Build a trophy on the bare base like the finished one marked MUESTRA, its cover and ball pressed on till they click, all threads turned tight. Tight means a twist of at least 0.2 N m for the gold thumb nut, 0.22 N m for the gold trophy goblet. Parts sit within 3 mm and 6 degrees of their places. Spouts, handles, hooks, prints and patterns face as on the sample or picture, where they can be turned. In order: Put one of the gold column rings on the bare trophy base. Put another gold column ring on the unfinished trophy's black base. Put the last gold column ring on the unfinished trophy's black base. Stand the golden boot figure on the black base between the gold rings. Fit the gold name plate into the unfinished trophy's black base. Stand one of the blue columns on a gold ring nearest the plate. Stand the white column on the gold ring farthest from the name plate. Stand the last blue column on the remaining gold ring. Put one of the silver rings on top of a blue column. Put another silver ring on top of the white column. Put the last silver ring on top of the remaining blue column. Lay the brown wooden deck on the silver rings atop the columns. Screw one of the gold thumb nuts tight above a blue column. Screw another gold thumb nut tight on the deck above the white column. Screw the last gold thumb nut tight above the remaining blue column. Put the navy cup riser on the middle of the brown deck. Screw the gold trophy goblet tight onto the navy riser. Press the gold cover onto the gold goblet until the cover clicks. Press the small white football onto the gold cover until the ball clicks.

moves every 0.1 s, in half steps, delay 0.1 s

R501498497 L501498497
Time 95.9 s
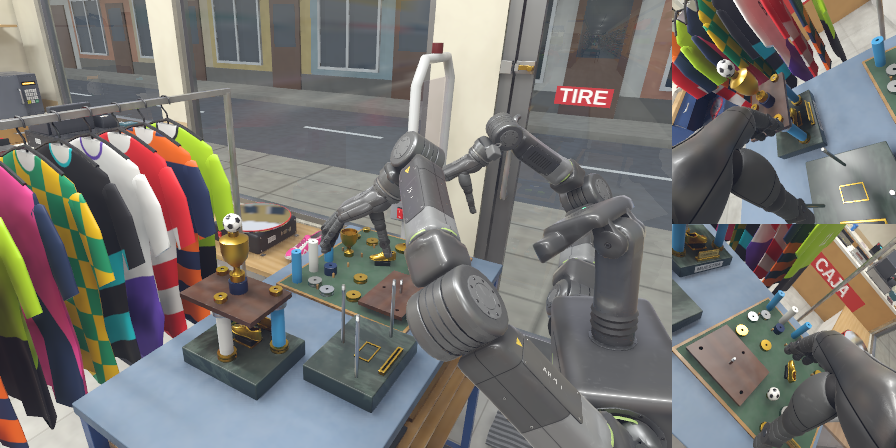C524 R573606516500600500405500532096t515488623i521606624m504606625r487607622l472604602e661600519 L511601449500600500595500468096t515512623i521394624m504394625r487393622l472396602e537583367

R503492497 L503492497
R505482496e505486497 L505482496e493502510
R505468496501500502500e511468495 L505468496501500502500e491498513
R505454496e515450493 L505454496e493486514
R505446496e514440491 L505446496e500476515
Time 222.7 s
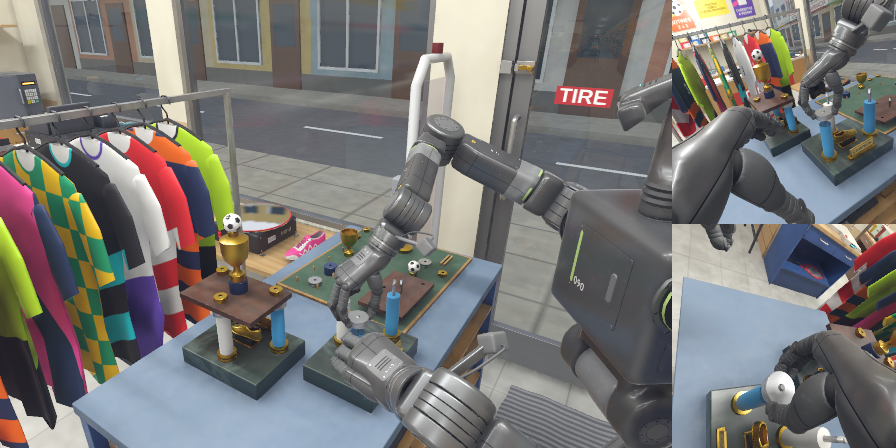C524 R511630430501600498407500464033t515522624i524570626m506570625r490543556l478542551e561563513 L517617380509582556565538434096t515512623i521394624m504394625r487393622l472396602e590623307

R503522501
R503510501
hold
hold
Rt501510498i499495499m500495499
R502500504t501500500i500499500m500499500
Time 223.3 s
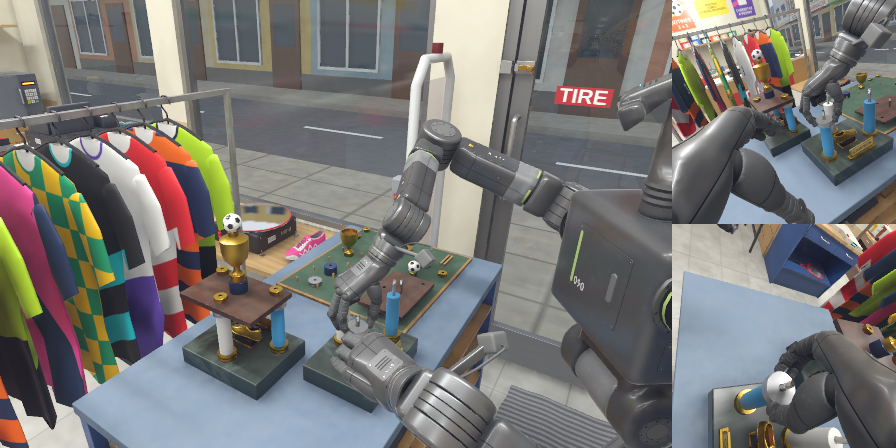C524 R511633430501600498407500464033t514522624i524570626m506570625r490543556l478542551e561565513 L517617380509582556565538434096t515512623i521394624m504394625r487393622l472396602e590623307

Rt500499500i500501500m500501500
Rt500499500i500502500m500502500
Rt500499500i500503500m500503500
R503496501t500498500i500503500m500503500
R503482501t500495500i500507500m500506500r500498504l500499503e504488500
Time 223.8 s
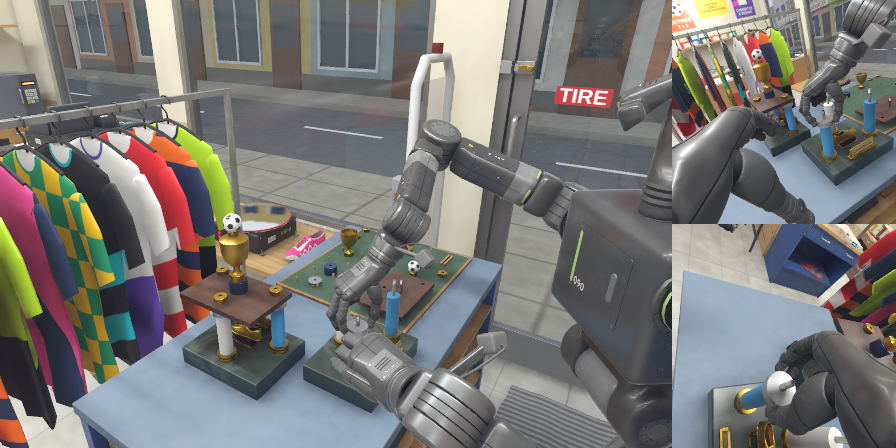C524 R511634431501600498407500464039t514519625i524573626m506573625r490543556l478542551e561565513 L517617380509582556565538434096t515512623i521394624m504394625r487393622l472396602e590623307

R503464505t500496500i500505500r500499503e510480502
R496448524r500498506l501498506e519474518
R491448548500502500500r500499504l500499503
R483472578500506500500r500500504l500500503
R479502602500508500500r500500502l500500502
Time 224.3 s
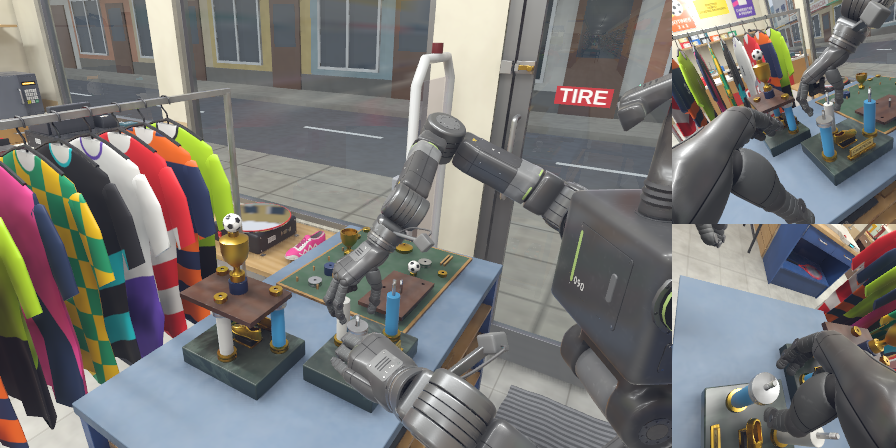C524 R509625436501600498406500465048t514515624i524578626m506578625r490541562l478540556e565561519 L517617380509582556565538434096t515512623i521394624m504394625r487393622l472396602e590623307

R477522612500508500500r500500502
R476526615500506500500r500500502l501500501e537524566
R477528612500506500500r500500502l501500501
R475524613501508502500r500499501
R476526610503508501500r500499501l500499501
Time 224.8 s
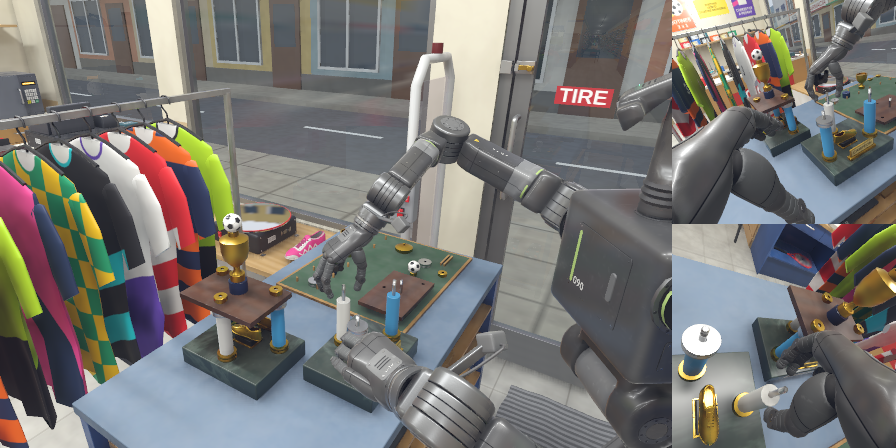C524 R503630463501600498404500471048t514515624i524578626m506578625r490541565l479540559e574568535 L517617380509582556565538434096t515512623i521394624m504394625r487393622l472396602e590623307

R476524610503508501500
R477526612502508499500e534524540
R478526614500508500500e535522537
R477524612500506500500l501500500e533522533
R476524610501508502500e526526528
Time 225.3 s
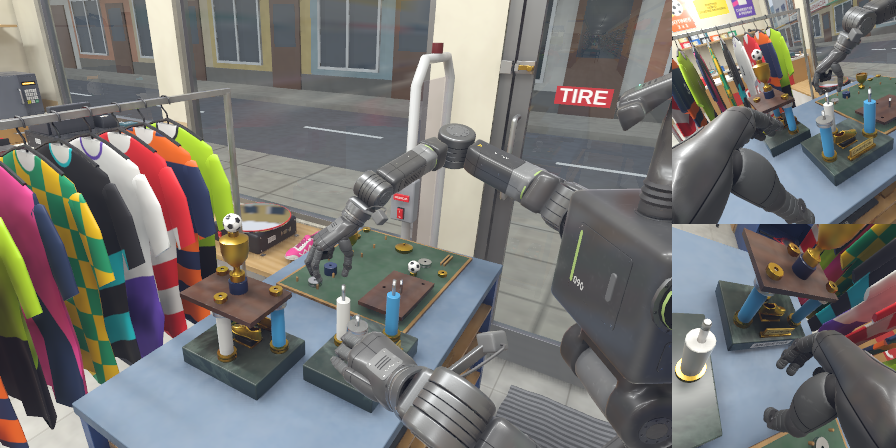C524 R497637489500600499403500477048t514515624i524578626m506578625r490540566l478539560e582575545 L517617380509582556565538434096t515512623i521394624m504394625r487393622l472396602e590623307

R474524611503508501500e521524521
R474526611503508501500e516522517
R476526610500506500500
R477524608500506500500
R476526610501508502500
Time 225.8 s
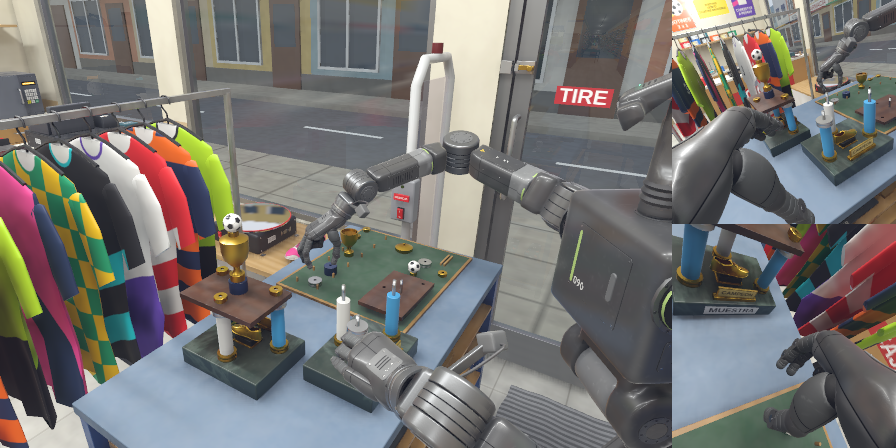C524 R491643517500600499402500483048t514515624i524578626m506578625r490540566l479539560e586581549 L517617380509582556565538434096t515512623i521394624m504394625r487393622l472396602e590623307

R477530603503508501500
R483548583
R489562553500504500500e486528493
R495560527e488520492
R499544507
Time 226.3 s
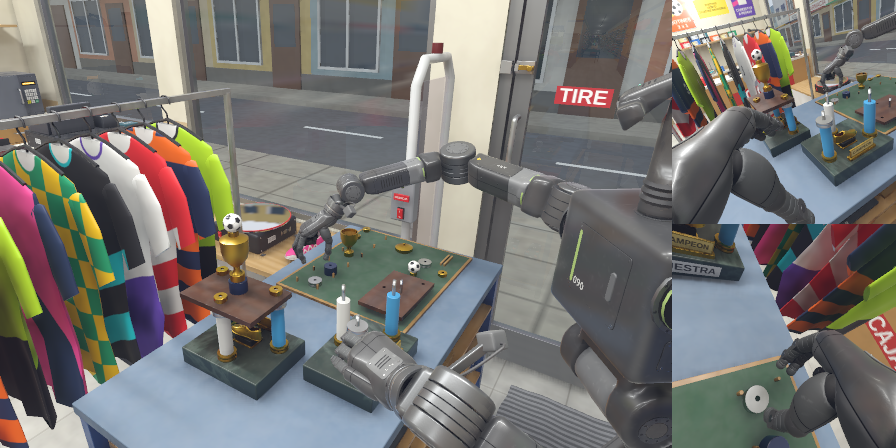C524 R486655537501600499401500487048t514515624i524578626m506578625r490540566l479539560e584588549 L517617380509582556565538434096t515512623i521394624m504394625r487393622l472396602e590623307

R501522497
hold
hold
hold
hold
hold
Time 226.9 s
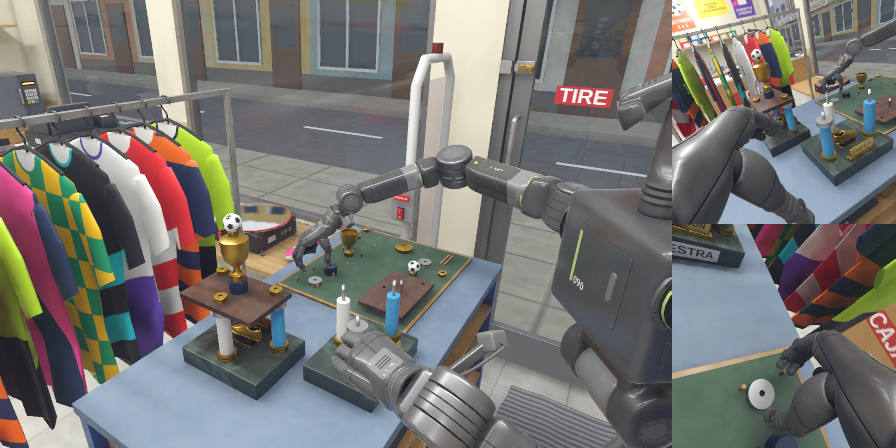C524 R486660537500600499401500488048t514515624i524578626m506578625r490540566l479539560e584589548 L517617380509582556565538434096t515512623i521394624m504394625r487393622l472396602e590623307

R503496497
hold
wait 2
R503510497
R503524497
R503540497
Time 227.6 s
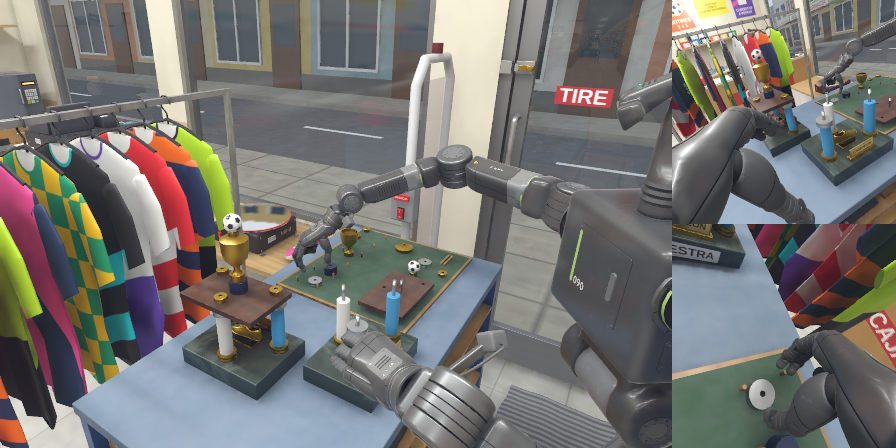C524 R486661537500600499401500488048t514515624i524578626m506578625r490540566l479539560e584590548 L517617380509582556565538434096t515512623i521394624m504394625r487393622l472396602e590623307

R504544498501500502500
R504542498
R504530498
R502514499
R502504499
